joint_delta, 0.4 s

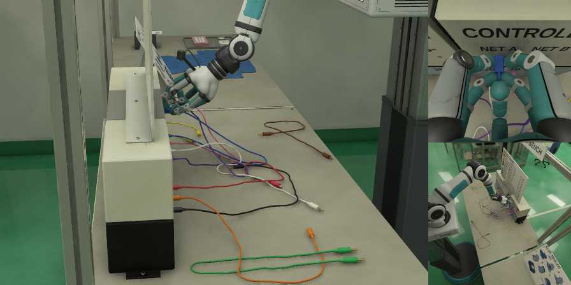R joints -27 66 92 -139 32 -55, 717 239 176, 76 0 -65, -53 -59 -61, 21, tips 0 -25 147, 24 -8 146, 4 9 145, 13 -17 93, -11 -2 145. Torso joints 970. Base. Camera 815 1959 716, -12 -93 -35, -99 12 0

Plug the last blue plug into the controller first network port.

R501502495498503501504t500500501i500500500m504506500r500500500l493498500 B500500500
